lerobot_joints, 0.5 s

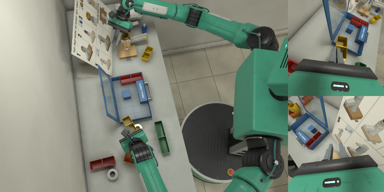R joints 54 36 -28 76 -95 87 -49, 733 -265 151, 22 67 -71, 95 -32 0, 21. L joints 105 55 -121 116 -98 24 14, 593 161 116, 42 -59 -69, -79 -62 5, 2. Torso joints 577. Base. Camera 483 398 1296, 5 -33 -94, -99 -16 0
{"right_j1.pos": 54.2, "right_j2.pos": 35.6, "right_j3.pos": -28.0, "right_j4.pos": 75.7, "right_j5.pos": -95.2, "right_j6.pos": 87.2, "right_j7.pos": -49.4, "right_grip.pos": 19, "left_j1.pos": 105.2, "left_j2.pos": 55.3, "left_j3.pos": -120.9, "left_j4.pos": 116.4, "left_j5.pos": -98.2, "left_j6.pos": 24.0, "left_j7.pos": 13.8, "left_grip.pos": 2, "t1.pos": 576.9, "forward.pos": 0.0, "left.pos": 0.0, "turn_left.pos": 0.0}

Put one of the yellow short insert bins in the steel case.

{"right_j1.pos": 54.3, "right_j2.pos": 35.6, "right_j3.pos": -28.0, "right_j4.pos": 75.8, "right_j5.pos": -95.2, "right_j6.pos": 87.2, "right_j7.pos": -49.2, "right_grip.pos": 19, "left_j1.pos": 102.5, "left_j2.pos": 45.3, "left_j3.pos": -119.5, "left_j4.pos": 117.8, "left_j5.pos": -91.4, "left_j6.pos": 20.0, "left_j7.pos": 3.1, "left_grip.pos": 0, "t1.pos": 575.3, "forward.pos": 0.0, "left.pos": 0.0, "turn_left.pos": 0.0}
